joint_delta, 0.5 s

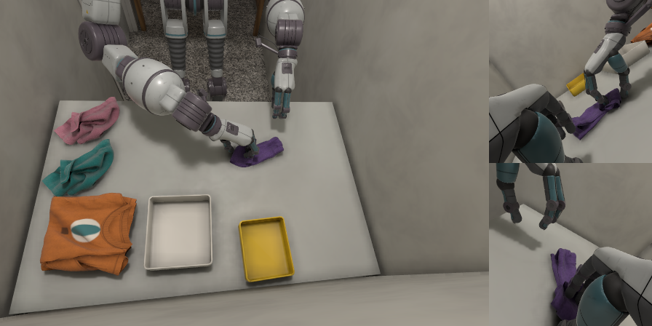R joints 37 15 -39 93 54 -65 -36, 615 105 26, 5 16 -99, 28 95 16, 36, tips 21 28 153, 30 85 154, 6 84 154. L joints -12 19 2 133 12 -49 7, 488 250 74, 37 -4 -93, -92 10 -37, 42, tips 21 -27 153, 30 -89 155, 6 -89 155. Torso joints 549. Base. Camera 1018 -44 822, -40 18 -90, 15 98 13

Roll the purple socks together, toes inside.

R496495503492510517486484t500508500i500492500m500491500 L501500500500500500500501t500500500 B500500500
